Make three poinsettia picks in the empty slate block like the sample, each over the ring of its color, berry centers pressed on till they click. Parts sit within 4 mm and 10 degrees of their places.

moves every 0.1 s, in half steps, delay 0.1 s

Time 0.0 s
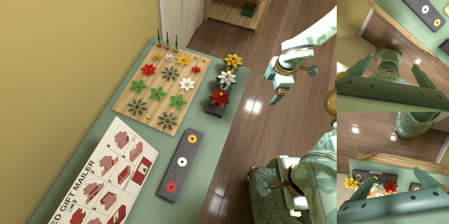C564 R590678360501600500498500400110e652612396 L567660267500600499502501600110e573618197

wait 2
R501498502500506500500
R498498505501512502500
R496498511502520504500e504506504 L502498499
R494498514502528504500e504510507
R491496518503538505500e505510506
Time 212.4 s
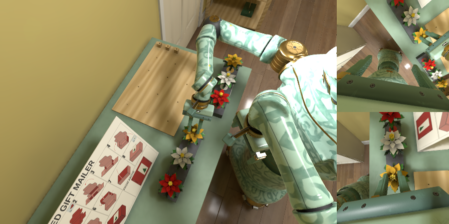C564 R518706330487587452404501528026e539659427 L551660301500600500476501597110e575618235

R508468517
R510450527
R508434539500500500534
R509426553
R508428558
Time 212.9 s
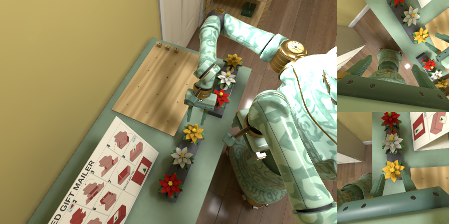C564 R520693337486587452404500528058e543655432 L551660301501600500476500597110e575618235

R506438556
R504452546
R502468530
R501482516
hold
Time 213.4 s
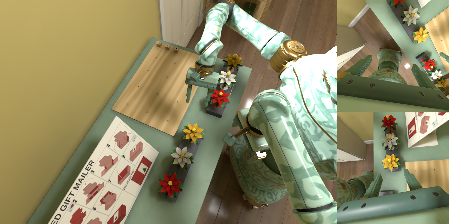C564 R521681349486587452404500528060e551650441 L551660301501600500476500597110e575618235

R500498502
hold
hold
hold
hold
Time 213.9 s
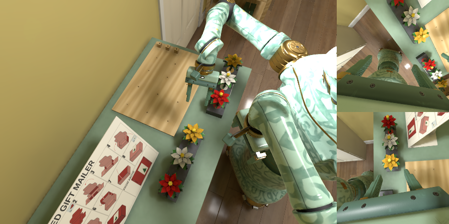C564 R521680349487587452404500528060e552650441 L551660301500600500476501597110e575618235

hold
hold
hold
hold
hold
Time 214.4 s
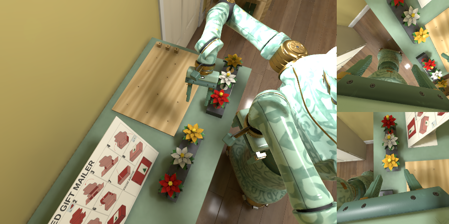C564 R521680349487587452404500528060e552650441 L551660301500600500476501597110e575618235

done
